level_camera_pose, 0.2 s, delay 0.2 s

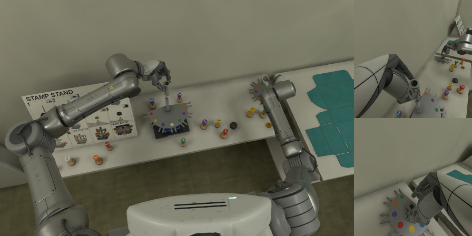R 466 1092 715, -26 94 23, 68 1 73, 26, tips 14 21 134, 16 81 136, 7 47 80, -11 44 72. L -43 837 564, 40 90 -18, -44 2 -90, 10, tips 16 -32 134, 16 -69 135, 7 -48 68, -11 -46 60. Base. Camera 1144, 0 90 44, 100 0 0
R617773429474594523568501573026t500500500i500500500m500500500r500500500 L489709391540590482456502410010t500500500i500500500m500500500r500500500 B500500500

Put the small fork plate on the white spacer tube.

R620775429477594524572500570026i500499500 L489709391540590483456503410000t500486496i502513496r500501500
